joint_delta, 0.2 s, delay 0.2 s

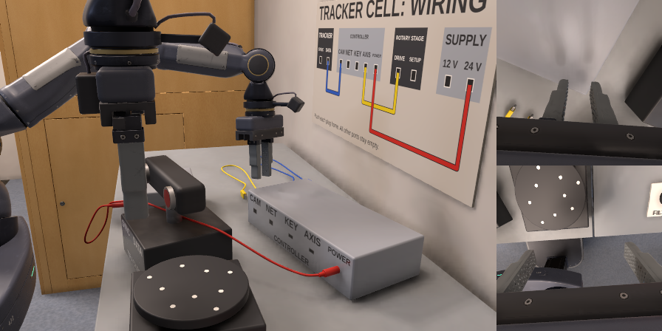R joints 5 2 15 101 -20 82 14, 373 -243 262, 0 0 -100, 0 -100 0, 110. L joints 7 55 28 53 -34 80 -35, 629 165 121, -1 -15 -99, -80 -59 10, 27. Torso joints 523. Base. Camera 383 -676 415, 24 92 -30, 97 -25 0

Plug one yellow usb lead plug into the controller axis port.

R500500500501500499500500 L601506517507406494152500 B500500500
